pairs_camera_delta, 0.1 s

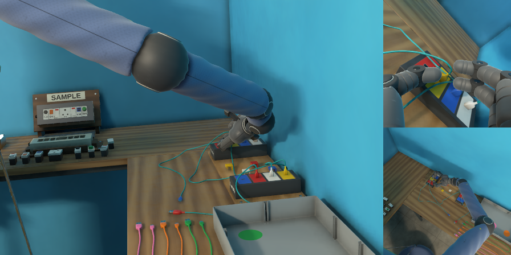R 128 20 1727, -27 15 95, 65 -70 29, 17, tips 0 -20 159, 15 19 160, -15 21 161. Base. Camera 537, -6 -97 -24

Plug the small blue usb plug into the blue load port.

position x=+0 y=-17 z=-19 rotation rx=-0.4 ry=-0.1 rz=+0.3 grip=-1 thumb thumb_x=+0 thumb_y=+0 thumb_z=+0 index index_x=+0 index_y=+0 index_z=+0 middle middle_x=+0 middle_y=-3 middle_z=-1 | base forward=+0 left=+0 turn_left=+0.0
